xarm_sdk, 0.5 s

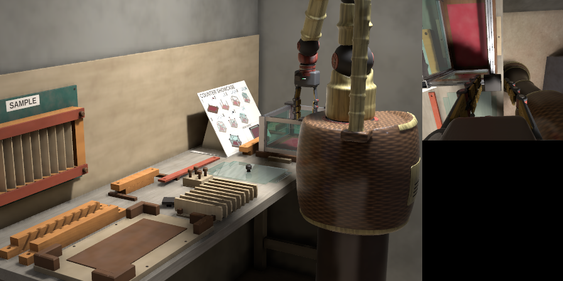R 286 -365 1052, 0 0 -100, -100 10 0, 58. Base. Camera -380 1958 1556, 41 -88 -25, -91 -42 -1
arm.set_servo_cartesian([286.0, -364.7, 1051.5, -179.8, 0.0, -95.7])
arm.set_gripper_position(372)
base.move(0.0, 0.0, 0.0)

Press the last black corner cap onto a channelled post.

arm.set_servo_cartesian([293.4, -342.8, 1084.2, -179.8, -0.1, -92.9])
